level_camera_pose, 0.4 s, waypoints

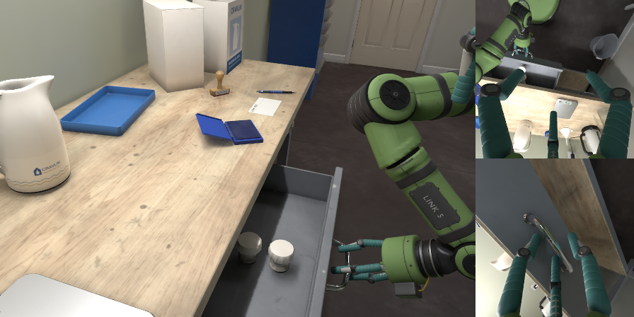R 233 541 492, -71 58 40, 56 81 -18, 51. L 253 112 281, 0 100 0, 39 0 -92, 102. Camera 594, 2 52 85, 100 -4 0
R558635373429558540556581482051 L563528320500600500539500408102

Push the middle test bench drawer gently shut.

R557637373429558540556581482000
